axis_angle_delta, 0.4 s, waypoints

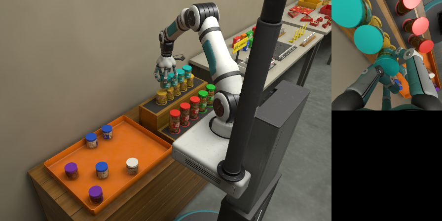R 614 -285 299, 0 0 -100, -7 100 0, 49, tips 0 28 100, 33 -12 148, 20 28 148, -21 28 148, -34 -12 148. Base. Camera -273 795 1141, 50 -62 -61, -76 -65 4

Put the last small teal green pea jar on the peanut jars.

position: 0.0 0.1 0.0; rotation: -0.13 0.10 -0.99 0.1; gripper: 3.4; thumb: 0.0 0.0 0.1; index: -1.7 0.5 -0.7; middle: -0.5 -0.5 -0.2; ring: 0.6 -0.7 -0.3; little: 1.8 0.6 -0.7
base: 0.0 0.0 0.0
